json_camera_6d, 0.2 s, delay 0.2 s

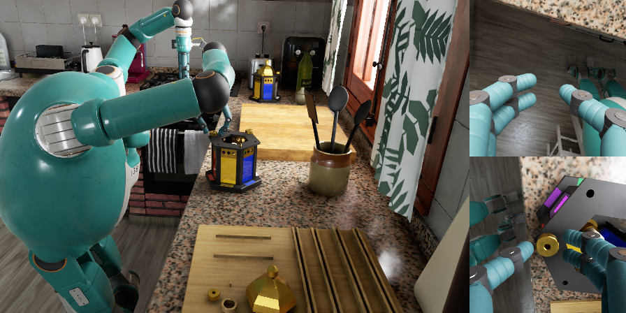R -68 -86 1222, -3 92 40, 100 5 -3, 30, tips 0 -24 145, 12 24 147, -12 23 147. L -190 -301 1440, -3 92 40, 13 40 -91, 24, tips 0 21 146, 12 -20 146, -12 -20 147. Base. Camera 580, 3 -92 -40
{"right": {"position": [-0.068, -0.086, 1.222], "rotation": [0.048, -0.397, 0.917, 0.998, 0.049, -0.031], "gripper": 0.030, "thumb": [0.000, -0.024, 0.145], "index": [0.012, 0.024, 0.147], "middle": [-0.012, 0.023, 0.147]}, "left": {"position": [-0.190, -0.301, 1.440], "rotation": [0.991, -0.026, 0.134, 0.133, 0.398, -0.908], "gripper": 0.024, "thumb": [0.000, 0.021, 0.146], "index": [0.012, -0.020, 0.146], "middle": [-0.012, -0.020, 0.147]}, "base": [0.000, 0.000, 0.000]}

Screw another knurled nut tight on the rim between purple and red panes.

{"right": {"position": [-0.068, -0.086, 1.223], "rotation": [-0.716, -0.299, 0.631, 0.697, -0.263, 0.667], "gripper": 0.030, "thumb": [0.000, -0.024, 0.145], "index": [0.012, 0.024, 0.147], "middle": [-0.012, 0.023, 0.147]}, "left": {"position": [-0.190, -0.301, 1.440], "rotation": [0.991, -0.026, 0.134, 0.133, 0.398, -0.908], "gripper": 0.024, "thumb": [0.000, 0.021, 0.146], "index": [0.012, -0.020, 0.146], "middle": [-0.012, -0.019, 0.146]}, "base": [0.000, 0.000, 0.000]}
